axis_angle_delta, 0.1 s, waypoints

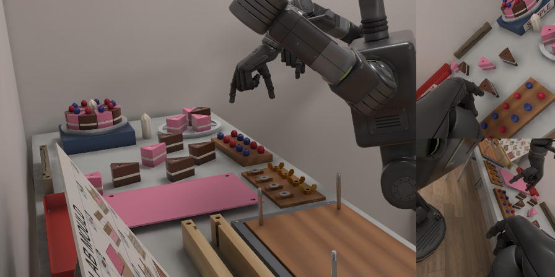R 295 -262 1012, 0 0 -100, 0 100 0, 51, tips 15 1 125, 15 92 126, 6 43 74, -10 40 66, -21 39 59. L 360 104 1015, 0 0 -100, -87 -50 0, 66, tips 15 8 124, 16 -102 125, 6 -44 74, -10 -40 66, -21 -39 60. Base. Camera -24 1548 1337, 32 -90 -28, -95 -32 -7

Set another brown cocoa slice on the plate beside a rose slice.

right position: -0.1 0.0 0.0; rotation: -0.16 -0.11 0.98 0.8; gripper: 5.1; thumb: 0.0 0.0 0.0; index: 0.0 -0.1 0.0; middle: 0.0 0.0 0.0; ring: 0.0 0.0 -0.1; little: 0.0 0.0 -0.1
left position: 3.4 3.7 -0.1; rotation: -0.38 -0.21 0.90 0.1; gripper: 5.0; thumb: 0.0 -0.7 0.2; index: 0.0 0.9 0.2; middle: 0.0 0.0 0.0; ring: 0.0 0.0 0.0; little: 0.0 0.0 0.0
base: 0.0 0.0 0.0
